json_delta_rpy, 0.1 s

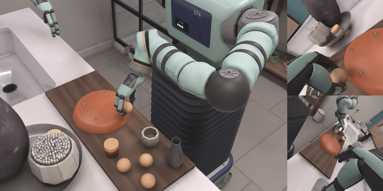R 481 -298 196, 0 0 -100, 7 100 0, 81, tips 13 -10 103, 18 89 104, 3 90 105. L 436 87 83, 0 0 -100, -95 -30 0, 30, tips 12 -18 104, 18 -61 105, 4 -60 105. Base. Camera 771 604 696, -45 -58 -68, -79 61 0

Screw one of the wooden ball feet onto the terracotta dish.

{"left": {"position": {"x": -1.3, "y": -8.9, "z": 2.3}, "rotation": {"roll": 0.0, "pitch": 0.0, "yaw": 3.9}, "grip": 0.19}}
